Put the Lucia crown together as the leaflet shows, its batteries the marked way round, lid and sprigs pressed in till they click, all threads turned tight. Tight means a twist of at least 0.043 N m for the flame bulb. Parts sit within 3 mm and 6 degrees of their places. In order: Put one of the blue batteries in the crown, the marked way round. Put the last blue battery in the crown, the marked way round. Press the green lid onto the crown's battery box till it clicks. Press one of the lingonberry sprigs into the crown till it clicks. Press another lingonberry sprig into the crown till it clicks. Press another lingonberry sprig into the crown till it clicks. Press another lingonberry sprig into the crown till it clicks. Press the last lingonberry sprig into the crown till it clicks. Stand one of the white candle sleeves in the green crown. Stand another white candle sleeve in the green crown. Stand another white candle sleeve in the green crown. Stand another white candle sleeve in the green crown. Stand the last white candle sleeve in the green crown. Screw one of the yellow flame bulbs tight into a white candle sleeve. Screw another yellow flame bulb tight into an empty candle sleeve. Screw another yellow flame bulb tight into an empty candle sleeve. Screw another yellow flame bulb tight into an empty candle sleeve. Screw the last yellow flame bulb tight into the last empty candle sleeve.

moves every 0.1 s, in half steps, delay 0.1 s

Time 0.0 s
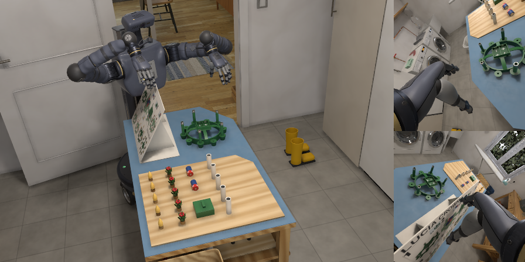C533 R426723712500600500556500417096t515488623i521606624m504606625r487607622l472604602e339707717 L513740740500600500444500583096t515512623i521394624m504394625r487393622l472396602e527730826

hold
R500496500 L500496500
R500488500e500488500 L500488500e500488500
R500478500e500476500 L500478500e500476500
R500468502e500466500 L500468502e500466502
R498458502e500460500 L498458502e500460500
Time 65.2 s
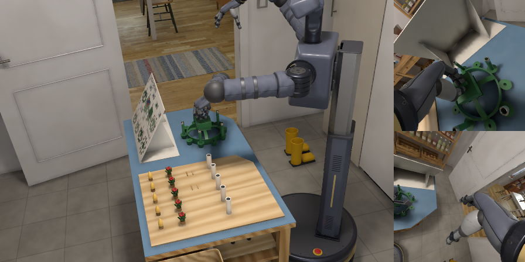C533 R530674750500600500407500536096t515488623i521606624m504606625r487607622l472604602e604657796 L491766689500600499599501514006t515464623i524443625m506443625r490457556l478458551e508694616

L500504500
L500510500
L500512500
L500512500
L500512500
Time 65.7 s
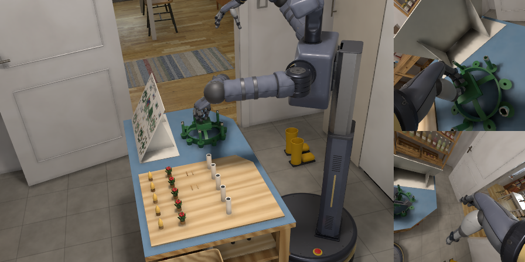C533 R530674750500600500407500536096t515488623i521606624m504606625r487607622l472604602e604657796 L491768689500600499599501514006t515464623i524443625m506443625r490457556l478458551e508695616

L502512500
L502514500
L500518500
hold
L500514498
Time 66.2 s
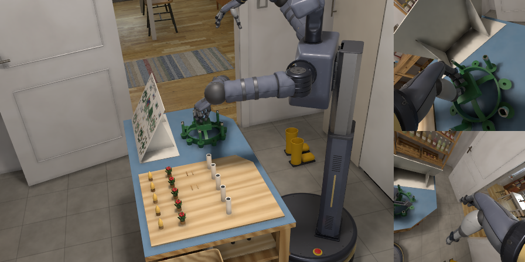C533 R531673750500600500407500536096t515488623i521606624m504606625r487607622l472604602e604657796 L491770690499600499599501514006t515464623i524443625m506443624r490457556l478458551e508697617

L500506498
L502498498t502481493i498510496m500509496
L502498498t501493498i499504499m500503499
L500498500t500501500i500499500m500499500
Lt500502500i500498500m500498500
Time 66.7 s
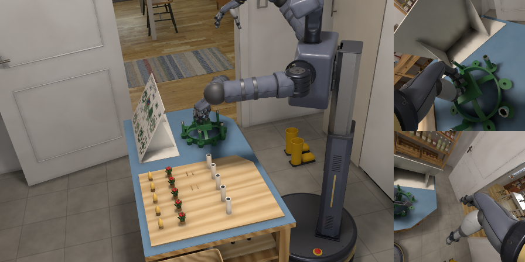C533 R530674750500600500407500536096t515488623i521606624m504606625r487607622l472604602e604657796 L491769689500600499599500514009t515466624i524442625m506442625r490457556l478458551e508697616

Lt500503500i500497500m500497500
Lt500503500i500496500m500496500
Lt500506500i500493500m500493500r500500503l500501504
Lr500501504l500501503
Li500495500m500495500r500502507l501502506
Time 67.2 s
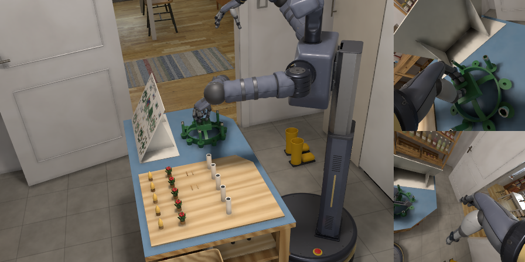C533 R530673750500600500407500536096t515488623i521606624m504606625r487607622l472604602e604657796 L491769689500600499599500514022t515472624i524435625m506435625r490458558l478459554e508697616

Lr500501504l500501503
Lr500499504l500500503
Lr500500502l500500502
Lr500500502
hold
Lr500501501l501500501
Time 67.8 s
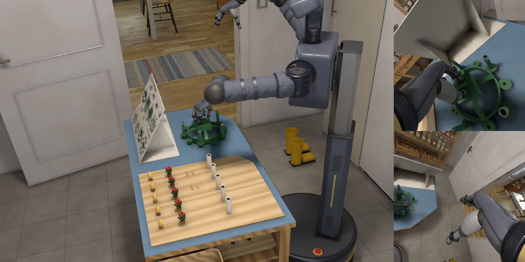C533 R530674750500600500407500536096t515488623i521606624m504606625r487607622l472604602e604657796 L491769689500600499599501514026t515473624i524433625m506432625r490459565l478460558e508696616

L502496500r500501501
L502482500
L500462498t500506500i500495500m500495500r500500501e499472494
L502444489t500508500i500493500m500493500
L504434472
L504440436
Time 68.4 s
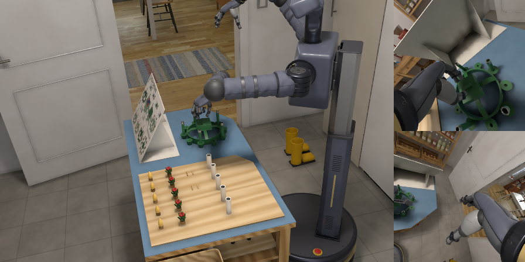C533 R530674750500600500407500536096t515488623i521606624m504606625r487607622l472604602e604657796 L491760688499600499599501514037t515479624i524427625m506427625r490460566l479460559e508690612

L503454399e522472395
L496470378e536478375
L487482372e550490371
L474490373e562502372
L463494375e572506380
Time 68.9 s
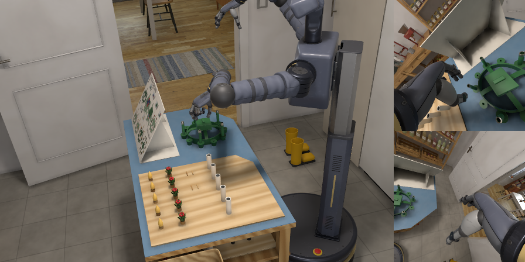C533 R530673750500600500407500536096t515488623i521606624m504606625r487607622l472604602e604657796 L490750659499600499599501514041t515481624i524426625m506426625r490459566l479460559e520686580

L451500380500498500500e574512398
L442504384e573514413
L431510388e562516435
L422514394e548514455
L414522404e529508475
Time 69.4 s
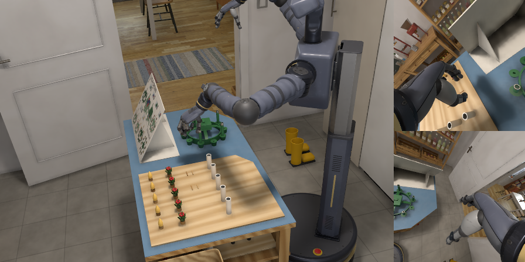C533 R530673750500600500407500536096t515488623i521606624m504606625r487607622l472604602e604657796 L474751627500600500599500515041t515481624i524426625m506426625r490459566l479460559e537689558

L410532417
L421538435
L435544455
L458544474
L479540488
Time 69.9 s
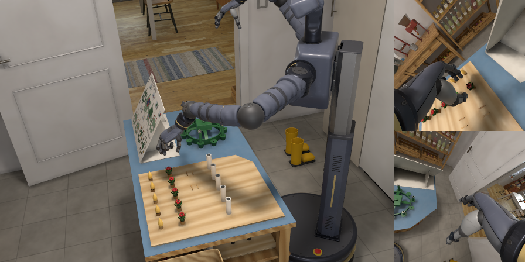C533 R530673750500600500407500536096t515488623i521606624m504606625r487607622l472604602e604657796 L453761608500600500599500515041t515481624i524426625m506426625r490459566l479460559e536692559

L491532498
L498522502
L501516504
L500510502
L500504500
